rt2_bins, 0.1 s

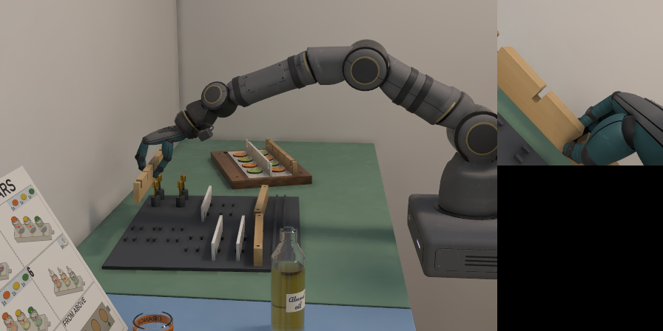R 734 -7 974, 25 3 -97, 96 9 26, 7, tips 13 29 104, 17 49 106, 3 50 105. Base. Camera 366 1417 1370, 11 -96 -25, -99 -11 -1

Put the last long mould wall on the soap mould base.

0 119 111 129 128 126 133 255 128 128 128 128 128 128 128 128 128 128 128 128
